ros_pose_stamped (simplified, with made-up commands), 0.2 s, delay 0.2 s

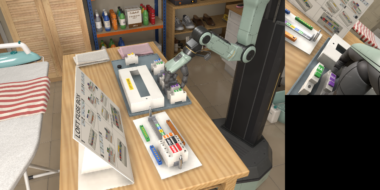R 510 -74 76, 0 0 -100, 92 -39 0, 35, tips 19 19 148, 20 93 150, 8 53 89, -13 48 79. Base. Camera 1196 627 735, -46 -66 -59, -80 60 -5
pose: {position: {x: 0.5101, y: -0.0736, z: 0.0764}, orientation: {x: 0.835, y: 0.551, z: 0.000, w: 0.001}}
gripper: {position: 0.0346}
thumb: {thumb_x: 0.0195, thumb_y: 0.0192, thumb_z: 0.1484}
index: {index_x: 0.0196, index_y: 0.0931, index_z: 0.1500}
middle: {middle_x: 0.0078, middle_y: 0.0528, middle_z: 0.0893}
ring: {ring_x: -0.0133, ring_y: 0.0483, ring_z: 0.0793}
base: {forward: 0.0000, left: 0.0000, turn_left: 0.000}

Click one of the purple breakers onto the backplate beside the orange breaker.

pose: {position: {x: 0.5100, y: -0.0736, z: 0.0766}, orientation: {x: 0.835, y: 0.551, z: 0.000, w: 0.001}}
gripper: {position: 0.0097}
thumb: {thumb_x: 0.0201, thumb_y: 0.0329, thumb_z: 0.1470}
index: {index_x: 0.0207, index_y: 0.0784, index_z: 0.1486}
middle: {middle_x: 0.0078, middle_y: 0.0528, middle_z: 0.0879}
ring: {ring_x: -0.0132, ring_y: 0.0483, ring_z: 0.0783}
